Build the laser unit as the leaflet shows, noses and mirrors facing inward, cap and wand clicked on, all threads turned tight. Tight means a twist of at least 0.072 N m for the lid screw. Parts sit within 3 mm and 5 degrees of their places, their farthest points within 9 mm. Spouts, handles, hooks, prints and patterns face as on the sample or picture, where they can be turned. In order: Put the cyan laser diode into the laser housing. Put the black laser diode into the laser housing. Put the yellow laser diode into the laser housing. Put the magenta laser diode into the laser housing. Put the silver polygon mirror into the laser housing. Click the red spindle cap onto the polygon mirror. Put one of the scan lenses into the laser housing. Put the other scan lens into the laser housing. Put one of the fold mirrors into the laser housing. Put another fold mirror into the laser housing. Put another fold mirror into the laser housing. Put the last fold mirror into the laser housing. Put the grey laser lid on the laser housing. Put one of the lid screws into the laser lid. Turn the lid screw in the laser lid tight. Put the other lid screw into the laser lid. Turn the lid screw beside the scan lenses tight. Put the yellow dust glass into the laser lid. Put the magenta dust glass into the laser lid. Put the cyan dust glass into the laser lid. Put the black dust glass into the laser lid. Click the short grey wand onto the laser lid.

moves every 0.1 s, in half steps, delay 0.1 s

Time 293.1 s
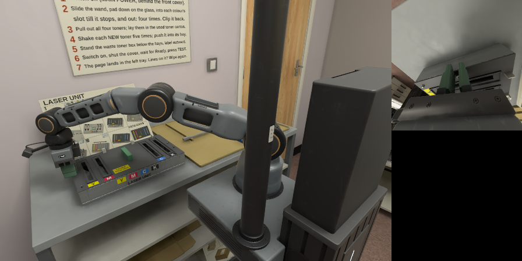C525 R386613404500600500439500579012e469547398

R514498492500384500500
R516500494500382500500
R516500498500384500500
R514502506500380500500
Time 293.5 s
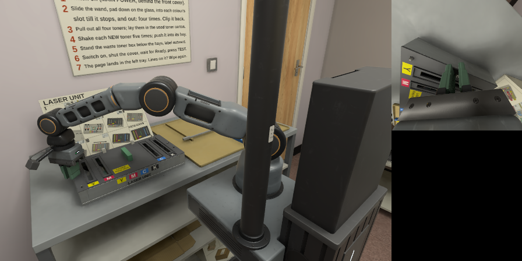C525 R389613402500600500400500504012e471542397

R512504512500388500488
R506502510500430500500
R502502504
hold
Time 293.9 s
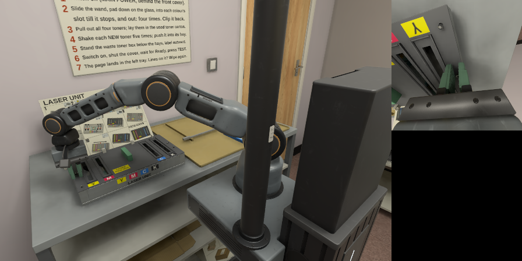C525 R391613404500600500418500443012e472540398

R500502502500500500500
hold
R498502500500508500500
R496504498500544500500
